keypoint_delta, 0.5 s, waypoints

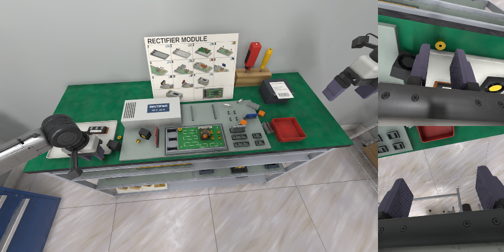R 463 305 317, 0 100 0, 100 0 9, 94. L -358 527 216, 0 100 0, -100 0 -9, 32. Camera 586, 0 84 55, 100 0 0

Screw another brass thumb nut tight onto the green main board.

R500499500 L502539499498500502498501502
